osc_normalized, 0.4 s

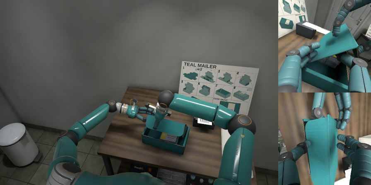R 534 36 963, 30 21 -93, 95 -12 28, 63, tips 0 -42 146, 12 38 147, -12 38 146. L 583 71 929, 6 -98 -21, -95 -12 28, 31, tips 0 27 145, 12 -18 146, -12 -25 147. Base. Camera -189 -107 1791, 72 23 -65, 26 -96 -6

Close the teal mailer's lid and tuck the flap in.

[-0.014, 0.008, 0.052, 0.001, 0.040, 0.014, 0.04, 0.000, 0.016, 0.001, 0.000, 0.000, 0.000, 0.000, 0.000, 0.000, 0.000, -0.008, 0.014, 0.075, -0.256, -0.052, 1.00, 0.000, -0.136, -0.051, 0.000, 0.099, -0.040, 0.000, 0.096, -0.040, 0.000, 0.000, 0.000]
